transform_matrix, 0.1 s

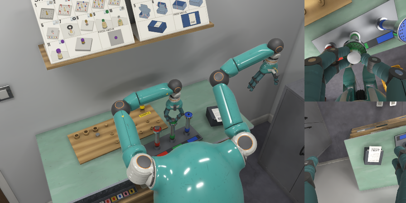R 341 -490 405, 0 0 -100, 0 100 0, 126, tips 0 -75 146, 12 74 147, -12 74 147. L 428 -38 196, 0 -1 -100, -22 -98 1, 18, tips 0 18 145, 12 -17 147, -12 -17 146. Base. Camera -671 374 1376, 72 -19 -67, -26 -96 -1
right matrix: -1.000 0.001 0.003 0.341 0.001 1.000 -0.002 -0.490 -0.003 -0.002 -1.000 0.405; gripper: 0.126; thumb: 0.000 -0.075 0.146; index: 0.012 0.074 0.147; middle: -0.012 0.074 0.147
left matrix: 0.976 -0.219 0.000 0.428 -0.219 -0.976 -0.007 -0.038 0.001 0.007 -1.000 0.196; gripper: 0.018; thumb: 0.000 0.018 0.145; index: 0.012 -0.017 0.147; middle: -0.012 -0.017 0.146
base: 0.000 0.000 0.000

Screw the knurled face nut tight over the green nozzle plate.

left matrix: 0.782 -0.624 0.000 0.427 -0.624 -0.782 -0.007 -0.038 0.005 0.005 -1.000 0.196; gripper: 0.003; thumb: 0.000 0.009 0.142; index: 0.012 -0.010 0.144; middle: -0.012 -0.011 0.144
